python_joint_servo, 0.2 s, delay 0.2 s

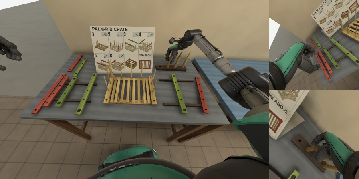R joints 68 48 -44 59 60 -68 1, 649 -428 78, -12 0 -99, 99 0 -12, 32, tips 15 23 124, 24 70 125, 6 70 125, -10 40 66, -21 39 59. L joints 79 80 -48 110 89 -76 9, 492 333 272, 1 0 -100, -94 34 -1, 39, tips 15 -20 124, 21 -74 125, 4 -74 125, -12 -75 122, -27 -77 109. Torso joints 240. Base. Head -14 44. Camera 134 -19 465, 60 -17 -78, -23 -97 3
right.servo_j([1.181, 0.833, -0.768, 1.029, 1.056, -1.193, 0.020])
right.gripper.move(0.032)
right.move_thumb(0.015, 0.023, 0.124)
right.move_index(0.024, 0.070, 0.125)
right.move_middle(0.006, 0.070, 0.125)
right.move_ring(-0.010, 0.040, 0.066)
right.move_little(-0.021, 0.039, 0.059)
left.servo_j([1.380, 1.404, -0.843, 1.919, 1.560, -1.324, 0.156])
left.gripper.move(0.039)
left.move_thumb(0.015, -0.020, 0.124)
left.move_index(0.021, -0.074, 0.125)
left.move_middle(0.004, -0.074, 0.125)
left.move_ring(-0.012, -0.075, 0.122)
left.move_little(-0.027, -0.077, 0.109)
torso.move(0.240)
base.move(0.000, 0.000, 0.000)
head.move(-0.237, 0.772)

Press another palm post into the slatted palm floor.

right.servo_j([1.178, 0.832, -0.768, 1.028, 1.054, -1.188, 0.020])
right.gripper.move(0.023)
right.move_thumb(0.015, 0.029, 0.124)
right.move_index(0.024, 0.064, 0.125)
right.move_middle(0.006, 0.065, 0.125)
right.move_ring(-0.010, 0.040, 0.065)
left.gripper.move(0.040)
left.move_thumb(0.015, -0.019, 0.124)
left.move_middle(0.004, -0.074, 0.126)
left.move_little(-0.027, -0.078, 0.109)
